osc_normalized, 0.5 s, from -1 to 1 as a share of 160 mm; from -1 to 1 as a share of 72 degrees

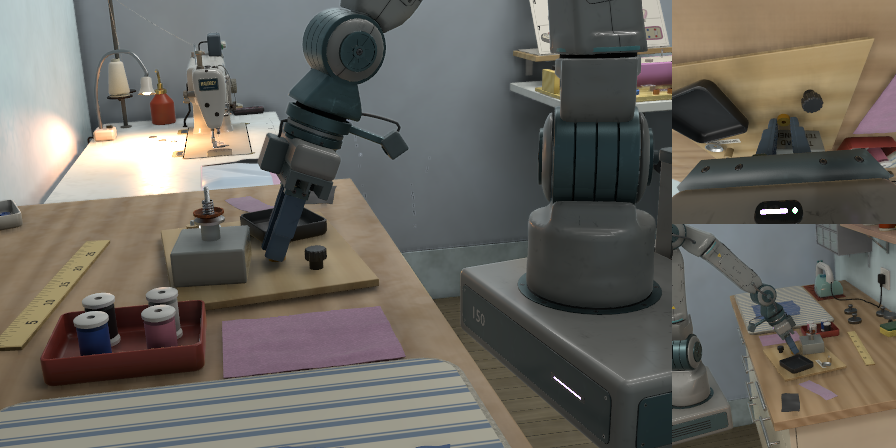R 431 -37 30, 38 -4 -92, 10 100 0, 18. Camera 609 788 310, -27 -91 -30, -95 30 -5

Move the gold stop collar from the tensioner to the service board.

[0.000, -0.005, -0.008, 0.000, 0.000, -0.007, 0.50]
